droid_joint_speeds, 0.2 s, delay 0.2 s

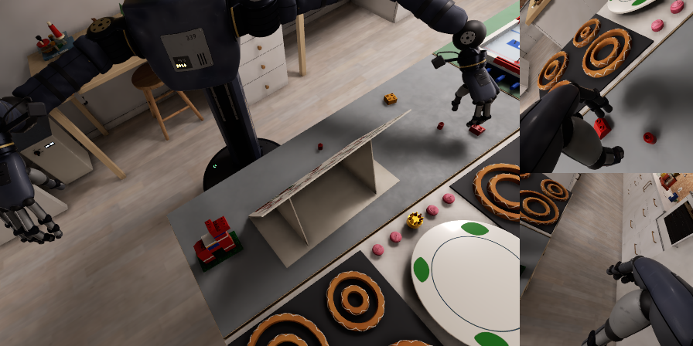R joints 85 43 -53 92 -111 91 -154, 610 -226 335, 0 0 -100, 97 25 0, 96, tips 15 -12 123, 21 106 124, 4 106 125, -13 107 122, -28 104 102. L joints 82 107 -108 66 128 -36 -39, 291 782 64, 0 -1 -100, -94 -35 0, 52, tips 15 -13 125, 24 -81 126, 7 -80 125, -10 -40 66, -22 -39 59. Torso joints 665. Base. Camera 893 267 796, -55 -12 -83, 4 98 -17

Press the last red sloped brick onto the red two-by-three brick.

[0.00, 0.01, 0.00, 0.01, 0.00, 0.00, 0.00, 0.00, 0.000, 0.000, 0.000, 0.000, 0.000, 0.000, 0.000, 0.000, 0.000, 0.000, 0.000, 0.000, 0.000, 0.000, 0.000, 0.01, -0.24, -0.18, -0.38, 0.24, 0.06, 0.02, 0.45, 0.000, 0.000, 0.000, 0.000, 0.000, 0.000, 0.000, 0.000, 0.000, 0.000, 0.000, 0.000, 0.000, 0.000, 0.000, 0.000, 0.000, 0.000, 0.00]
